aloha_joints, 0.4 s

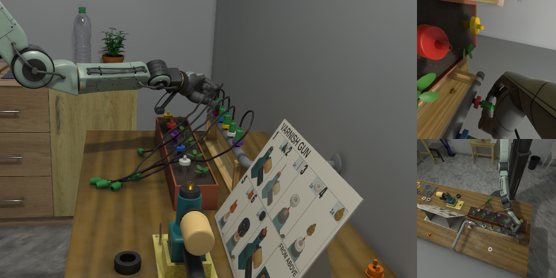R joints -75 27 63 36 -25 -110, 262 774 153, 58 69 -43, -76 65 3, 4, tips 22 39 127, 24 70 130, 8 54 76, -13 52 67. Torso joints 726. Base. Camera 1332 -273 564, -69 64 -33, 66 74 7
[-1.303, 0.479, 1.106, 0.622, -0.430, -1.928, 0.03, 0.022, 0.039, 0.127, 0.024, 0.070, 0.130, 0.008, 0.054, 0.076, -0.013, 0.052, 0.067, 0.726, 0.000, 0.000, 0.000]

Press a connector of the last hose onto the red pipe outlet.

[-1.301, 0.490, 1.039, 0.693, -0.395, -2.007, 0.00, 0.025, 0.054, 0.121, 0.027, 0.056, 0.122, 0.008, 0.054, 0.076, -0.013, 0.052, 0.067, 0.725, 0.000, 0.000, 0.000]
